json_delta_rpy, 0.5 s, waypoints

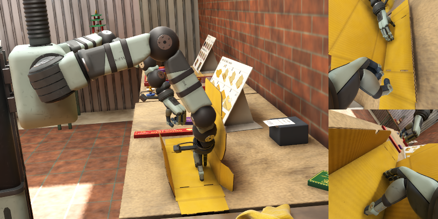R 483 -133 12, 2 4 -100, 27 96 4, 81, tips 13 -13 102, 18 89 104, 3 90 105, -11 90 102. L 491 119 86, -1 8 -100, -54 84 7, 0, tips 14 -24 91, 17 -28 64, 5 -36 62, -9 -34 56. Base. Camera 56 -1273 537, 26 93 -25, 95 -29 -7

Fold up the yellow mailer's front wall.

{"right": {"position": {"x": -5.0, "y": -1.3, "z": -14.7}, "rotation": {"roll": -0.1, "pitch": 1.1, "yaw": 0.5}, "grip": 0.94, "thumb": {"thumb_x": -0.9, "thumb_y": 8.1, "thumb_z": 2.0}, "index": {"index_x": 0.1, "index_y": 0.6, "index_z": 0.1}, "middle": {"middle_x": 2.1, "middle_y": -10.8, "middle_z": 2.0}, "ring": {"ring_x": 0.0, "ring_y": -0.4, "ring_z": 0.1}}, "left": {"position": {"x": 82.6, "y": 85.0, "z": -20.9}, "rotation": {"roll": 7.7, "pitch": 5.6, "yaw": -11.1}, "thumb": {"thumb_x": -0.3, "thumb_y": -0.5, "thumb_z": -0.4}, "index": {"index_x": 0.0, "index_y": 0.0, "index_z": 0.1}, "middle": {"middle_x": -0.7, "middle_y": -0.1, "middle_z": 0.3}, "ring": {"ring_x": 0.0, "ring_y": 0.0, "ring_z": 0.1}}}
